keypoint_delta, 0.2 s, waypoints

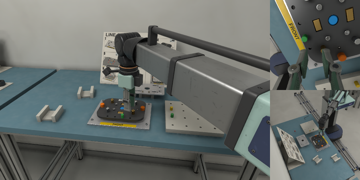R -21 351 554, 0 100 0, 41 0 91, 26. Base. Camera 1279, 0 46 89, 100 0 0

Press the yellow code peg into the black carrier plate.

R562493518499500501499500501 B500500500
